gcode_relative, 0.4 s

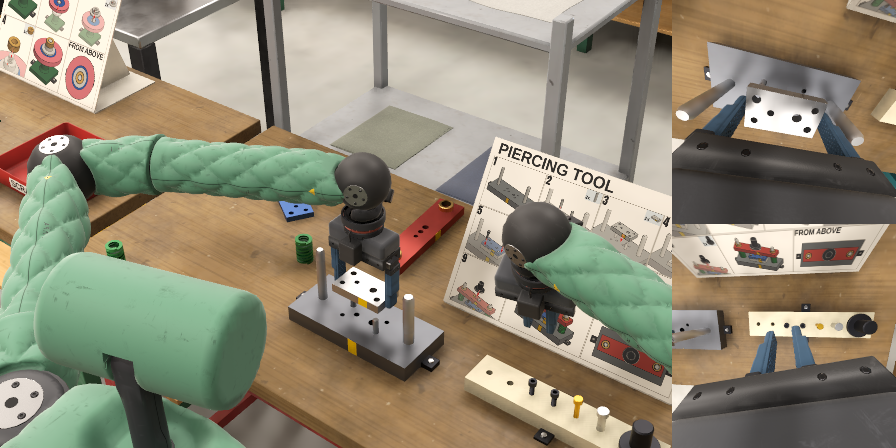R 639 -202 181, 31 3 -95, 8 -100 0, 23. L 666 108 101, -1 0 -100, -14 -99 0, 96. Camera -406 -550 1149, 67 45 -59, 52 -85 -4

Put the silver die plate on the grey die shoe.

T1 G91 G1 X-0.4 Y-0.1 Z0.2
T2 G91 G1 X0.3 Y-0.3 Z-14.5 A0.0 B0.0 C0.0 S84.0
